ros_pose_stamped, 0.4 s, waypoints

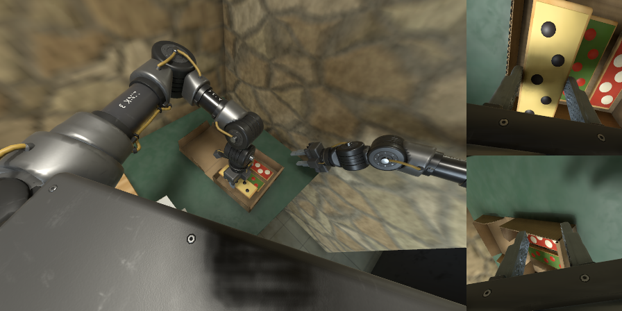R 535 -137 115, 27 58 -77, -32 -69 -64, 44. L 374 80 92, 0 0 -100, 91 -42 0, 55. Base. Head 17 57. Camera 117 22 682, 52 16 -84, 29 -96 0
right_pose: {position: {x: 0.5347, y: -0.1367, z: 0.1146}, orientation: {x: -0.918, y: 0.203, z: -0.075, w: 0.334}}
right_gripper: {position: 0.0438}
left_pose: {position: {x: 0.3742, y: 0.0803, z: 0.0923}, orientation: {x: -0.843, y: -0.537, z: 0.000, w: 0.001}}
left_gripper: {position: 0.0552}
base: {forward: 0.0000, left: 0.0000, turn_left: 0.000}
head: {pan: 0.298, tilt: 0.996}

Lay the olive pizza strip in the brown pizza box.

right_pose: {position: {x: 0.5345, y: -0.1374, z: 0.1144}, orientation: {x: -0.917, y: 0.204, z: -0.074, w: 0.334}}
left_pose: {position: {x: 0.3736, y: 0.0801, z: 0.0477}, orientation: {x: -0.841, y: -0.541, z: 0.000, w: 0.001}}
left_gripper: {position: 0.0494}
base: {forward: -0.0002, left: 0.0000, turn_left: 0.000}
head: {pan: 0.296, tilt: 0.996}
